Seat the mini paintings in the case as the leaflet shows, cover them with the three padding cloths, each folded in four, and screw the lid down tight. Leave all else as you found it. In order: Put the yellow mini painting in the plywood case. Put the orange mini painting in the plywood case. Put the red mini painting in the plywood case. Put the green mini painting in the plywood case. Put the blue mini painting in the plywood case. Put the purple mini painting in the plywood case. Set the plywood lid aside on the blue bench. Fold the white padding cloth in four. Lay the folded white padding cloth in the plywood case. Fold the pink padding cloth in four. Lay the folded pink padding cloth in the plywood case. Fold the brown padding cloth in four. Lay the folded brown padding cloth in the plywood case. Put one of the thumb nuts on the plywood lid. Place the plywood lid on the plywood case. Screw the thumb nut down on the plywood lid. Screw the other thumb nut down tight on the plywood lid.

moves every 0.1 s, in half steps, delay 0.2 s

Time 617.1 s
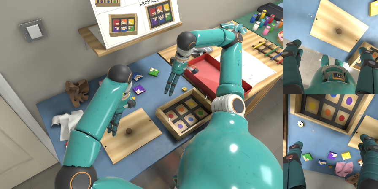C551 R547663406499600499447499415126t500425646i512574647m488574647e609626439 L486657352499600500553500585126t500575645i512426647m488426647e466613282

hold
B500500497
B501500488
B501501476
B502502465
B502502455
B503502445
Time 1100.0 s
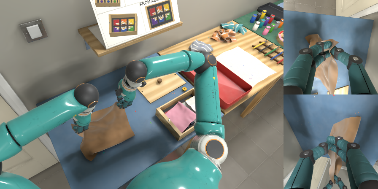C551 R483661375473595517552529420000t500497645i512499645m488504648e565622393 L441661346465593511449471581000t500505646i512495646m488498647e410610287

R479526529 L481526529
R481526529504500501500 L481526529504502501500
R481528529504500501500 L481528529504502501500
R482528527 L482530527
R482532525 L482530525
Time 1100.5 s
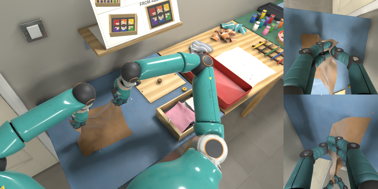C551 R478668383471594520551533420000t500497645i512499645m488504648e564625395 L436668355463592514451468581000t500505646i512495646m488498647e408614290

R483532524 L483532524
R483532524 L485534524
R486532522 L486532522
R488532521 L486532521
R489530517 L488528517
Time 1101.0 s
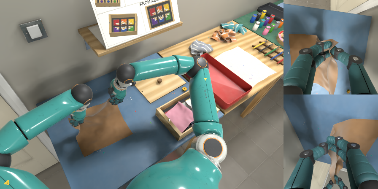C551 R473676390470593520551534421000t500497645i512499645m488504648e561630397 L431677362463592515451467581000t500505646i512495646m488498647e407620294

R491526514 L491526514
R492520510 L494522511502500501500
R495516507e497504501 L495516509
R499510504e500500500
R499502502e501494498 L500502500
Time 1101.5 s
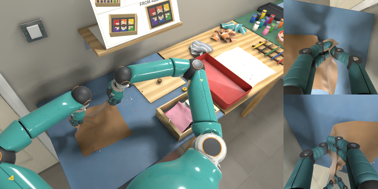C551 R470684395470593521551534421000t500497645i512499645m488504648e559634398 L428684366463592515451467581000t500505646i512495646m488498647e407624297

Re503496499
Le503494499
R500500500
hold
hold
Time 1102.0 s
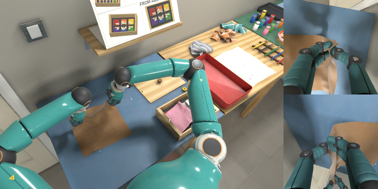C551 R470685396470593521551534421000t500497645i512499645m488504648e559634398 L427685367463591516451466580000t500505646i512495646m488498647e407624297

hold
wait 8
R505496491502498501500 L501496496500498500500
R509492482503496499500 L505492491501496498500
R513490475503496497500 L507490486503494499500
R517492470503496497500 L509492480503494499500
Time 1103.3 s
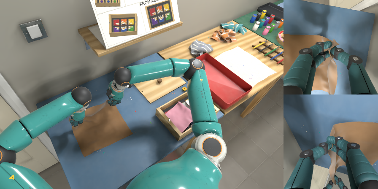C551 R470685395470593521551534421000t500497645i512499645m488504648e559634398 L428685367463591515451466580000t500505646i512495646m488498647e407624297

R521498465503496497500 L513498475
R522506463 L516504474500496500500
R521510465501498496500 L517508472501496498500
R522514468501496496500 L519512471503496499500
R520516467501498496500 L517516470503498499500
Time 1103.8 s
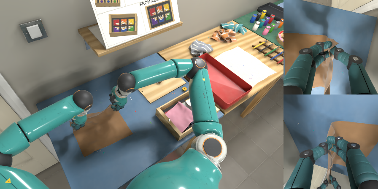C551 R475684386471593523554535424000t500497645i512499645m488504648e561632397 L431684361463592515447465577000t500505646i512495646m488498647e406622294

R522518468501498496500 L517518472501498498500
R520520469501498496500 L516520474501498496500
R519522471501498496500 L516522474501498496500
R517526470e494498500 L515526476501498496500e496502494
R517528472503500497500 L514528478501498496500
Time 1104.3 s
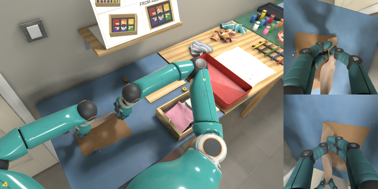C551 R481689377474593524557535426000t500497645i512499645m488504648e561632397 L436689353464592517445465576000t500505646i512495646m488498647e404623292

R515530476503500497500 L513530477
R515532476 L512532479501500496500
R514532478501498498500 L511532483
R511530481501500496500 L510530484501500498500
R510528484 L509528486501500498500
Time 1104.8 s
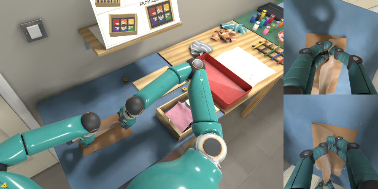C551 R485697370476594525558535427000t500497645i512499645m488504648e559633398 L440696347467593518443465575000t500505646i512495646m488498647e403625291

R509524486 L509524488
R508520490 L505520491503500499500
R505516491 L504516495
hold
L501502498
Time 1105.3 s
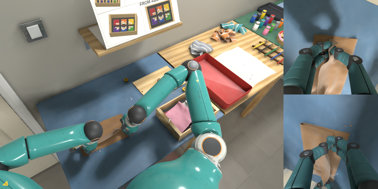C551 R488704366477594526559535427000t500497645i512499645m488504648e556637398 L442704343468593519443465574000t500505646i512495646m488498647e402629292

hold
R500500500 L500500500
hold
hold
R503502499504500501500 L501500496502500501500
R504502495508500503500 L502502494506500502500
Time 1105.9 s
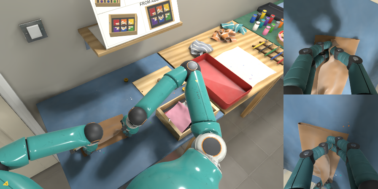C551 R489705365477594526559534427000t500497645i512499645m488504648e556637399 L442705343468593519443465574000t500505646i512495646m488498647e401629292

R504500495508500503500 L502502494509500503500
R504500495508500503500 L500502494509502503500
R504502495507500505500 L502502494508502503500e501492496
R504502495505500504500 L502500494506500502500e503492499
R503500499
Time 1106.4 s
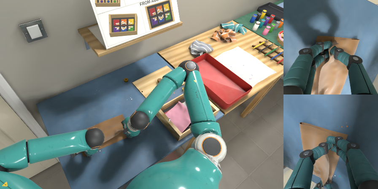C551 R489705364475591532558540429000t500497645i512499645m488504648e554637398 L443705342466591525444459572000t500505646i512495646m488498647e401630292

L501500498
hold
hold
hold
R505498493t500521487i500485492m500479489 L505500493t500476486i500518491m500518490
R507498488t500511493i500495496m500490493e495540509 L510500484t500487492i500509495m500508494
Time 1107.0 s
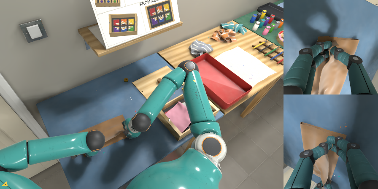C551 R490705364474591533557542430000t500497645i512499645m488504648e553637398 L443705341465590527445457571000t500505646i512495646m488498647e401629291

R505498491t500492499i500512501m500507498e494592517 L510500484t500506498i500493499m500491499e502498501
Rt500485500i500521501m500516498e496578511 L505500491t500518500i500483500m500483499
Rt500477502i500522502m500520500 Lt500520500i500482500m500479500
Rt500480502i500519502 L500500500500502500500i500487501
Rt500491501i500509501m500508501 Lt500506500m500492500
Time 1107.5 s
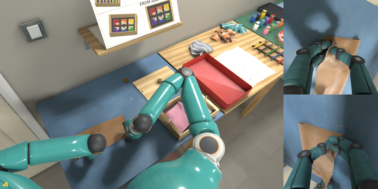C551 R491705363474591533558542430000t500492644i512507645m488509646e553650400 L445705338466590527445457571003t500511644i512489646m488491646e402628292

Ri500503500m500502500 L500500500500500500500m500497501
Rt500502500
Lt500499500m500498501
R503500497496500499500 L501500496498500499500m500497501
R505500491491500495500 L506500489494498494500
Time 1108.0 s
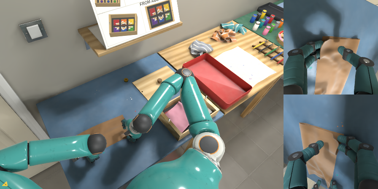C551 R491705363474591533557542430031t500475646i512523646m488523647e552650400 L445705338466590528445457572030t500525645i512477647m488478646e402628291

R509498486484500490500 L511498483487498489500
R512494479479502486500 L513496475484500486500m500497501
R513486477480506484500 L513486471482504485500m500499500
R511472476482512485500 L510472467484512486500m500501500
R507462479483518488500 L502460471487518489500
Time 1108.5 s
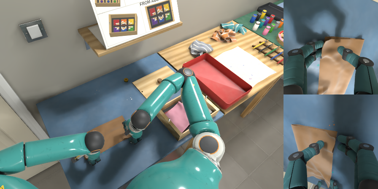C551 R493704359482596522559528425030t500476646i512523646m488523647e554650401 L448704333474595518442469575031t500524645i512477647m488476647e400628289

R500462487488520493500 L493454478490522492500
R497464497492518497500 L487452483496522494500
R496466499494518498500 L485452484497522497500
R494468500494518498500 L483452483496522499500e494486451
R493472502496516499500 L480454484496524499500e495488449
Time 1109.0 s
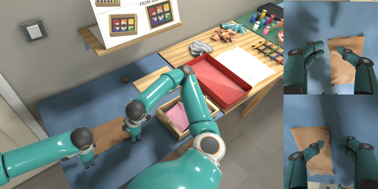C551 R495694355492599512548515413030t500476646i512523646m488523647e551645400 L447693327485598513455481587030t500524645i512477647m488477647e397625277

R495472502496516499500e499478496 L480454484498524499500e494494451
R495474502496514501500 L478454484498522499500e496496454
R492478504497514501500 L478456486498522499500
R494482506498512499500 L478458486498520499500
R494484506500510500500 L479462486497518501500
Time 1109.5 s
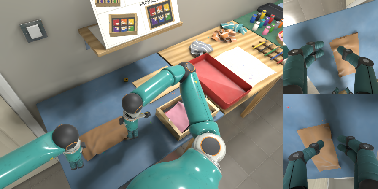C551 R493687355494599509534511407030t500476646i512523646m488523647e551639398 L441680322489598514475484595030t500524645i512477647m488477647e395622263

R494488506499510502500 L483466488499516502500
R494492506499508502500 L484472490499514502500
R494494506500506500500 L488478493497512501500
R497496503 L491486495499508502500
R499498502500502500500 L495494496500504500500
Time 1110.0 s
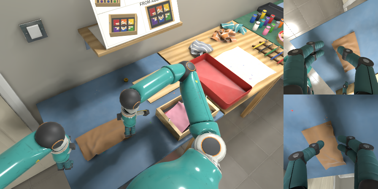C551 R491683357494599509525510404030t500476646i512523646m488523647e551638398 L436670318490598514491485598030t500524645i512477647m488477647e395623254

hold
hold
R489500500498508499500t500496500i500503500m500503500
R478502501498518499500t500492500i500508500m500508500
R472504501497524501500
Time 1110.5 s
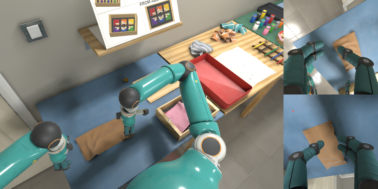C551 R491683357494599509523510403030t500476646i512523646m488523647e550637398 L436669318491598514494485599030t500524645i512477647m488477647e395623252

R470504502497530501500
R468504501496534501500i500502500
R466508500496534501500
R466510500496534501500
R466510500497534501500
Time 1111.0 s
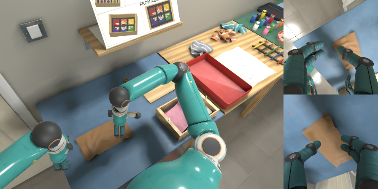C551 R482683357496600507496506400046t500468646i512531646m488531647e544637396 L436669318490599514493485599030t500524645i512477647m488477647e395623252

R468510501497534501500e477496492
R470512502496536501500
R472512501496536501500
R472512501496534499500
R472512501498534499500
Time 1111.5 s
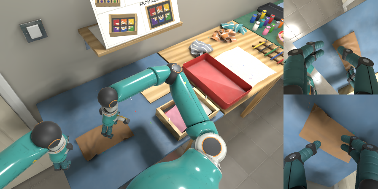C551 R473686358498600504463503407046t500468646i512531646m488531647e537638394 L436669318490598514493485599030t500524645i512477647m488477647e395623252

R475514499498534499500
R475518499496534499500
R476520502496536499500
R478524501498534499500
R481530500498530499500e487508495
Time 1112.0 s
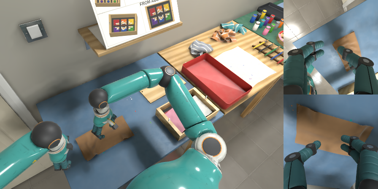C551 R466690358500600501434501424046t500468646i512531646m488531647e531640392 L436669318490599514493485599030t500524645i512477647m488477647e395623252

R485536499497524501500e492512499
R493538502500516500500e497518501
R497536501502508501500e497516503
R500530500500504500500e499514502
R498514499
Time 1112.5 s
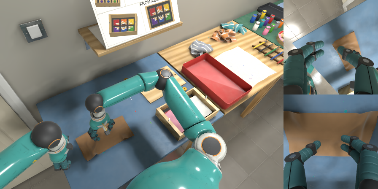C551 R462700358501600500419500442046t500468646i512531646m488531647e527643391 L436669318491599514493485599030t500524645i512477647m488477647e395622252

hold
hold
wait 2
R502500501
R503500503501500503500
R503502503
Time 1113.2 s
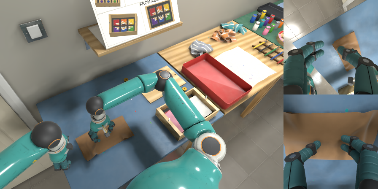C551 R462703358500600500418500442046t500468646i512531646m488531647e527645391 L435669318491599514493485599030t500524645i512477647m488477647e395623252

R505504504499500502500
R504506506499500502500
R501508503
R500510500
R500510500
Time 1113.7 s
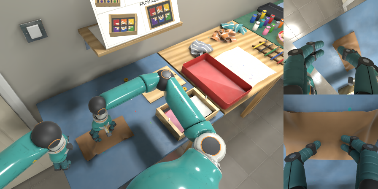C551 R463704359498600500418499442046t500468646i512531646m488531647e529646393 L436669318491599514493485599030t500524645i512477647m488477647e395623252

R500510500
R500510500
R500510500
R500508500
R500500500
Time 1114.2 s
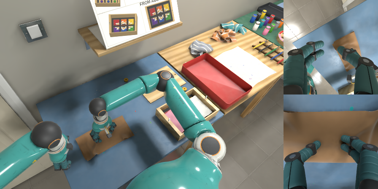C551 R463706359498600500418499442046t500468646i512531646m488531647e529647393 L435669318490599514493485599030t500524645i512477647m488477647e395623252

hold
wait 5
R502502501
R502506501
R500508500
Rt500499500
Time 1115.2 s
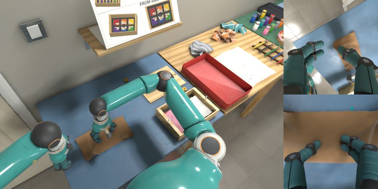C551 R463706359498600500418499442046t500468645i512531646m488531647e529647393 L435669318490598514493485599030t500524645i512477647m488477647e395623252

R500508500
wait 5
R500508500500502500500
R500508500501502498500
Ri500501501
hold
Rt500500501
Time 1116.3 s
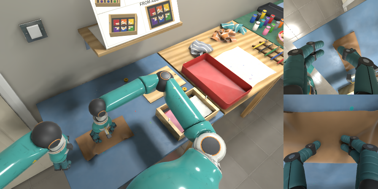C551 R463707359499600501418500443046t500468645i512530646m488531646e528647393 L436669318490598514493485599030t500524645i512477647m488477647e395623252

hold
Rm500500501
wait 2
Rt500505500i500495500m500495500
Rt500506500
Ri500495500m500494500
Rt500506500i500495500m500494500
Rt500506500i500495500m500494500
Rt500506500i500495500m500494500
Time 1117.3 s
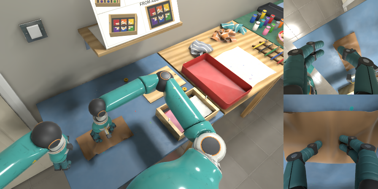C551 R463706359499600501418500443038t500472646i512527647m488526647e528647393 L436669318490598514493485599030t500524645i512477647m488477647e395623252

Rt500506500i500495500m500494500
R500508500t500506500i500495500m500494500
Rt500506500i500495500m500494500
Rt500506500i500495500m500494500
Rt500506500i500495500m500495500
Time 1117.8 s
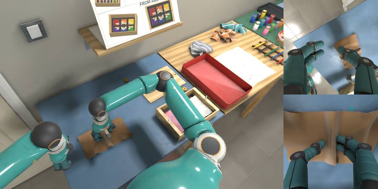C551 R463706359499600501418500443023t500480646i512520647m488519647e528647393 L436669318490598514493485599030t500524645i512477647m488477647e395623252

Rt500505500i500495500m500494500
Rt500506500i500495500m500494500
Rt500500499i500495500m500494500
Rt500499500i500495500m500494500
Ri500495500m500494500
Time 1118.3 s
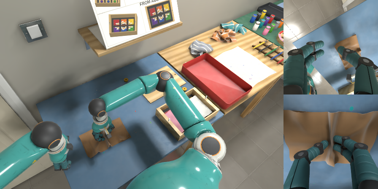C551 R463706359499600501418500443009t500487646i512513647m488512647e528647392 L436669318490598514493485599030t500524645i512477647m488477647e395623252

Ri500495500m500494500
R504510501i500495500m500494500
Ri500495500m500494500
Ri500495500m500494500
Ri500495500
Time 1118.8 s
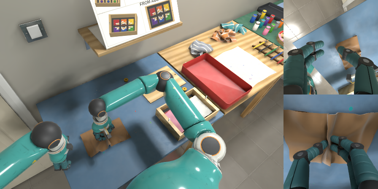C551 R463706359499600501418499443004t500485646i512507647m488505647e528647393 L436669318490598514493485599030t500524645i512477647m488477647e395623252

Rt500503499i500498499m500497499
Rt500513495i500491496m500490495
R503508503t500522490i500485492m500484491
R501508503t500525487i500482490m500481489
hold
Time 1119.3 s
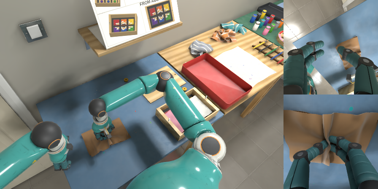C551 R463706359499600501418499443000t500486645i512503646m488501647e528647393 L436669318490598514493485599030t500524645i512477647m488477647e395623252

hold
R502510501
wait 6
R500508500
hold
hold
R502510501
hold
hold
R502498501
R502484501
R499468502498500499500t500523488
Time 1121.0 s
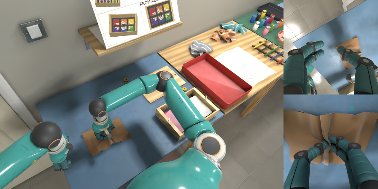C551 R463707359499600501418500443000t500487645i512502646m488501646e528647393 L436669318490598514493485599030t500524645i512477647m488477647e395623252

R499456502
R500452500498498499500
R500452500
R501450503501500498500
R501452503501502498500
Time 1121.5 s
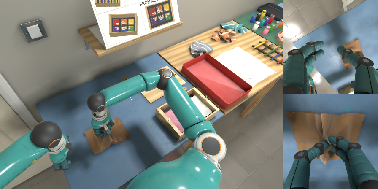C551 R463698359500600499418499442000t500488645i512502646m488501646e529643392 L436669318490598514493485599030t500524645i512477647m488477647e395623252

R500450500e501468492
R500452500
R502452501500502500500
R501450503
R501450503500504500500
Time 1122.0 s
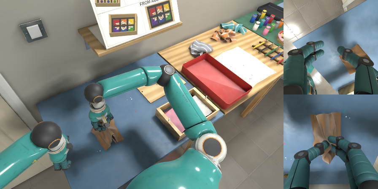C551 R463684359500600500418500443000t500488645i512502646m488501646e529636390 L435669318491599514493485599030t500524645i512477647m488477647e395623252

R501452503500508500500
R505454504501512498500
R507456505501514498500
R505462504500514500500
R505466504500514500500
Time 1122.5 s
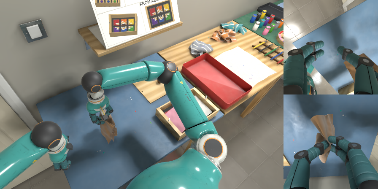C551 R464670360500600500415500448000t500488645i512502646m488501646e530630388 L435669318490599514493485599030t500524645i512477647m488477647e395623252

R505472504500512500500e506478494
R503478503500508500500
R502488501500504500500
R500498500
hold
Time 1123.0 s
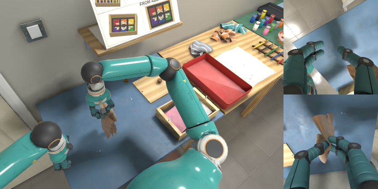C551 R466661361500600499409500458000t500488645i512502646m488501646e531624387 L436669318490598514493485599030t500524645i512477647m488477647e395623252

hold
hold
hold
hold
hold
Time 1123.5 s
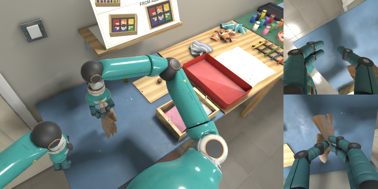C551 R466661361500600499409500459000t500488645i512502646m488501646e531624387 L435669318490599514493485599030t500524645i512477647m488477647e395623252

hold
hold
hold
hold
hold
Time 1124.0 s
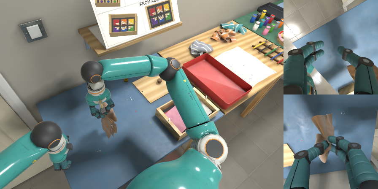C551 R466661361500600499409500459000t500488645i512502646m488501646e531624387 L435669318490599514493485599030t500524645i512477647m488477647e395623252

hold
hold
hold
hold
B500498498
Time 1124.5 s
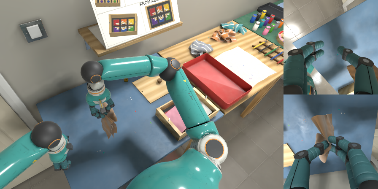C551 R466661361500600499409500459000t500488645i512502646m488501646e531624387 L435669318490599514493485599030t500524645i512477647m488477647e395623252

B501494492
B502489484
B503484476
B503479470
B503474464
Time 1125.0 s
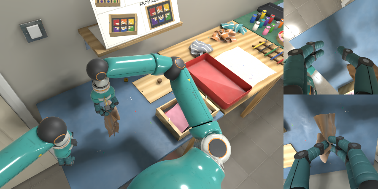C551 R471661365500600500408500462000t500488645i512502646m488501646e536624388 L440669323491598515497485599030t500524645i512477647m488477647e396623257

B504471459
B505468455
B505466452
B504465450
B504464449
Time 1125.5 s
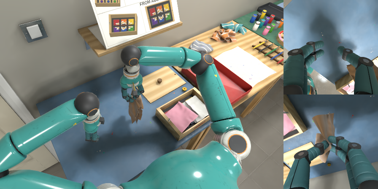C551 R499661383500600499403500477000t500488645i512502646m488501646e565624396 L461669347493599516512485598030t500524645i512477647m488477647e407623286

B504464450
B505465451
B505468454
B504470457
B503473462
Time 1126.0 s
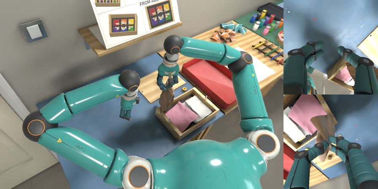C551 R538661400500600499400500496000t500488645i512502646m488501646e604624399 L494669371496599517531485594030t500524645i512477647m488477647e429623322

B503477468
B503482474
B502487480
B501492488
B501497495
